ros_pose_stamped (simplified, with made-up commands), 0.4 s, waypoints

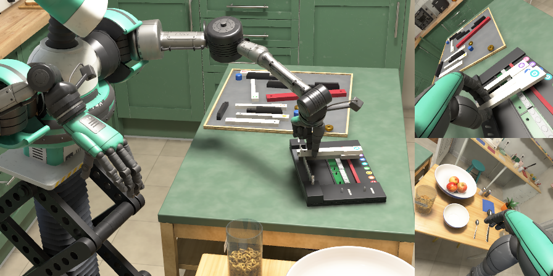R 402 -332 269, 1 0 -100, 100 1 1, 96, tips 15 -12 123, 21 106 124, 4 106 125, -13 107 122, -28 104 102. L 588 282 61, 1 4 -100, 46 -89 -3, 7, tips 15 -37 124, 23 -59 125, 6 -59 125, -10 -43 56, -22 -42 51. Base. Camera 1086 -1215 915, -42 78 -46, 89 45 -4
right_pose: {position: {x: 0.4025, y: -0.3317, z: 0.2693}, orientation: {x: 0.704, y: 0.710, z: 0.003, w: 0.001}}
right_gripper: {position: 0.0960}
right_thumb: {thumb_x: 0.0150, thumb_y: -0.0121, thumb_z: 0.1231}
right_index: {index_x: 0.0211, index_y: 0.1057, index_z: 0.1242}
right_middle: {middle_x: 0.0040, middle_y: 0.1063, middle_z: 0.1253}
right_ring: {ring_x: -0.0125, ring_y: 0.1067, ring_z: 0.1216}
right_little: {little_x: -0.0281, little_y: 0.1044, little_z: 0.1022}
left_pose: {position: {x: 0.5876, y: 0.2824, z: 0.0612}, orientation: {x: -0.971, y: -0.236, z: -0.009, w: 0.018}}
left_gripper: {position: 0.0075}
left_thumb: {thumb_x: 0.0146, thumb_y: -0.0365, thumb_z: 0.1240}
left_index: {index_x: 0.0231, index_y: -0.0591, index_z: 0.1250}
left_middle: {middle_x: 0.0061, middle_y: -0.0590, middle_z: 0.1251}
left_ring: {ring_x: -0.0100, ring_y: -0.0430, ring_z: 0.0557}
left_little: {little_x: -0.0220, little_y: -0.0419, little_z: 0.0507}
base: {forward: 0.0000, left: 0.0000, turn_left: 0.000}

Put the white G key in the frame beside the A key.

right_pose: {position: {x: 0.4017, y: -0.3321, z: 0.2697}, orientation: {x: 0.707, y: 0.707, z: 0.000, w: 0.000}}
right_thumb: {thumb_x: 0.0149, thumb_y: -0.0120, thumb_z: 0.1231}
left_pose: {position: {x: 0.5876, y: 0.2824, z: 0.0512}, orientation: {x: -0.972, y: -0.233, z: 0.027, w: 0.006}}
left_gripper: {position: 0.0000}
left_thumb: {thumb_x: 0.0158, thumb_y: -0.0524, thumb_z: 0.1181}
left_index: {index_x: 0.0219, index_y: -0.0512, index_z: 0.1223}
left_middle: {middle_x: 0.0054, middle_y: -0.0515, middle_z: 0.1213}
left_ring: {ring_x: -0.0101, ring_y: -0.0433, ring_z: 0.0556}
left_little: {little_x: -0.0216, little_y: -0.0419, little_z: 0.0507}
base: {forward: 0.0000, left: 0.0002, turn_left: 0.000}
